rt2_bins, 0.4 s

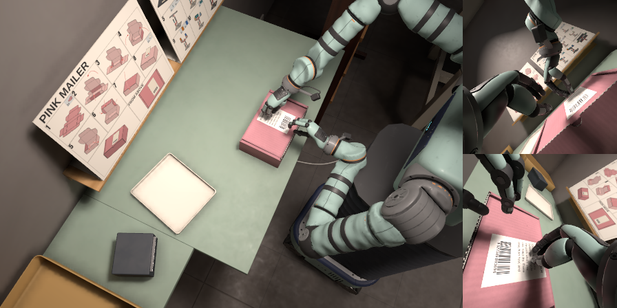R 496 41 92, 4 6 -100, 46 89 7, 4, tips 9 30 105, 18 47 105, 4 47 105. L 400 64 128, 78 9 -61, -62 -1 -79, 19, tips 12 -23 105, 18 -55 105, 4 -55 105. Base. Camera 248 636 1178, 23 -33 -92, -81 -59 1

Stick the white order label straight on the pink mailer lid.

0 119 127 119 128 128 128 249 128 128 128 128 128 128 128 128 128 132 174 138 130 175 98 181 128 129 128 128 126 128 128 127 128 128 128 128
